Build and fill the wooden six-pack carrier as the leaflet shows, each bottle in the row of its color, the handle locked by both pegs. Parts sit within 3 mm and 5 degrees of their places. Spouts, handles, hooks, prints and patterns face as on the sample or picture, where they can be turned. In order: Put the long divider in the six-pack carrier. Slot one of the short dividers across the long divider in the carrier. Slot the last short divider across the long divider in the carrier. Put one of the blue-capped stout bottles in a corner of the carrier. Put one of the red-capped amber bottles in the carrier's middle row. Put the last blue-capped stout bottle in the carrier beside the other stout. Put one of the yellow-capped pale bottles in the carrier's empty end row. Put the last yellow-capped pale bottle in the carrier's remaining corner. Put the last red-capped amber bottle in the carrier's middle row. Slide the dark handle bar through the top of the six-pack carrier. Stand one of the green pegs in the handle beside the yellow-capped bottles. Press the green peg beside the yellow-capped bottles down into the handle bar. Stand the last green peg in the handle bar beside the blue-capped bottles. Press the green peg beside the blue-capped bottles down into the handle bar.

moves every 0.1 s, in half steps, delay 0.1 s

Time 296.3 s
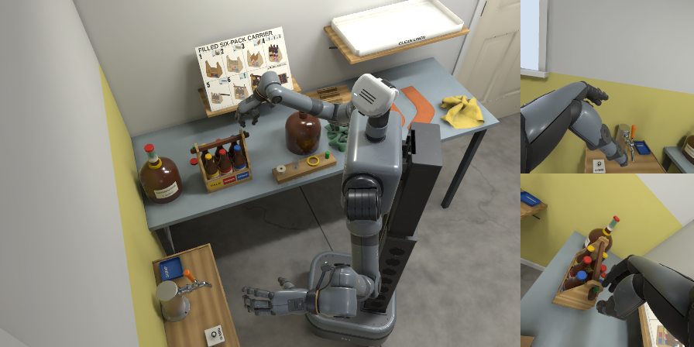C551 R472822576500600499400500490026t517525624i525568624m506568624r487540567e570823586 L491780370440556558580534549096t517513622i529394623m506393625r482393621e572835397

R500488500t500497500i500503500m500503500
R500472500t500491500i501509500m500509500
R500446500t500486500i501514500m500514500
R503424503t500487500i501513500m500513500
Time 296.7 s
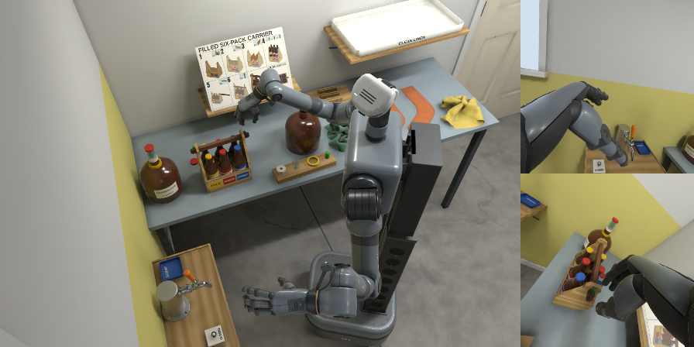C551 R472816576500600500400500490043t517517624i526577624m506577625r487540567e567821588 L491780370440556558580535549096t517513622i529394623m506393625r482393621e572835397

R513412519t500491500
R526412538m500504500e483460531
R540430560e525448553
R552450575e551450554
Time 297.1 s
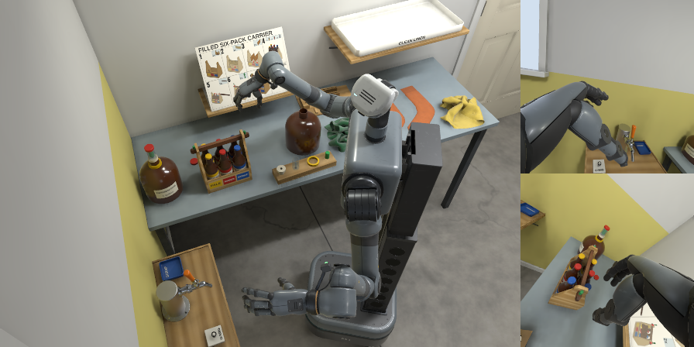C551 R476799584500600500400500490060t517509624i527584624m506585625r487540567e565812595 L491780370440556558580534549096t517513622i529394623m506393625r482393621e572835397

R557464584500500500500e561460542
R557472586e560468532
R553476579502500499500e547478520
R544480567e541480515
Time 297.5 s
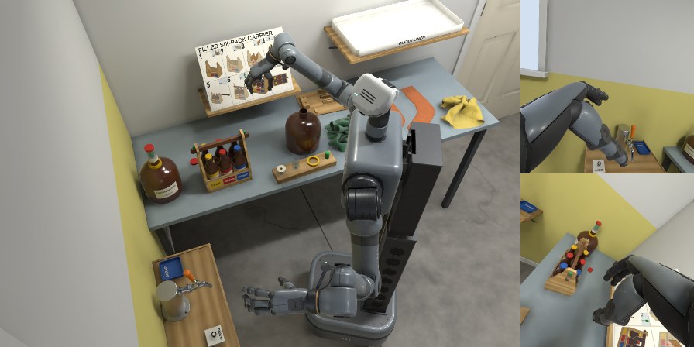C551 R487792600500600500400500491060t517508624i527585624m506585625r487540567e575805601 L492780370440556558580535549096t517513622i529394623m506393625r482393621e572835397

R532486548e538476517
R519490531e525482512
R510494516
R502500506500500500500
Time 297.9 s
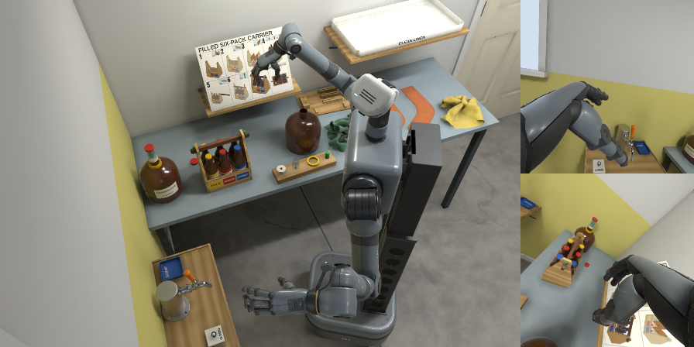C551 R493789610500600500400500491060t517508624i527585624m506585625r487540567e582801604 L491780370440556558580535549096t517513622i529394623m506393625r482393621e572835397

hold
hold
hold
hold
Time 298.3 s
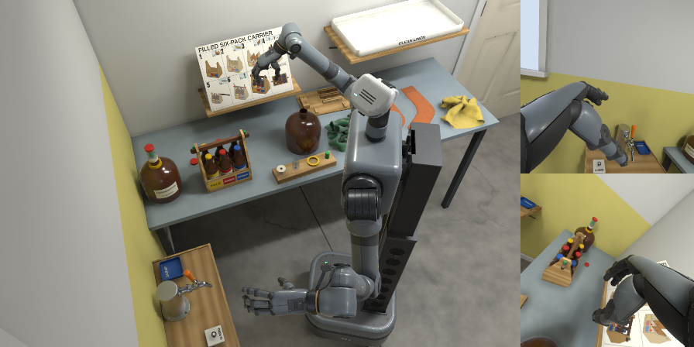C551 R493790610500600500400500490060t517508624i527585624m506585625r487540567e582801604 L491780370440556558580534549096t517513622i529394623m506393625r482393621e572835397

hold
hold
hold
hold
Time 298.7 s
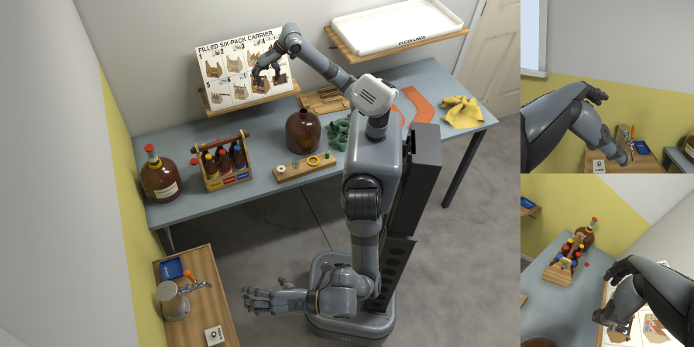C551 R493790610500600500400500490060t517508624i527585624m506585625r487540567e582801604 L491780370440556558580534549096t517513622i529394623m506393625r482393621e572835397

hold
hold
hold
hold
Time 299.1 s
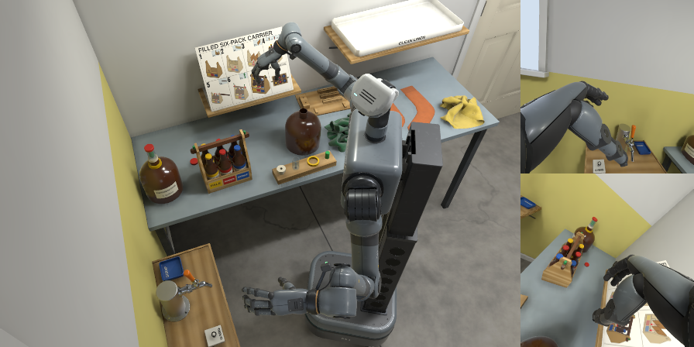C551 R493790610500600500400500490060t517508624i527585624m506585625r487540567e582801604 L491780370440556558580534549096t517513622i529394623m506393625r482393621e572835397

done
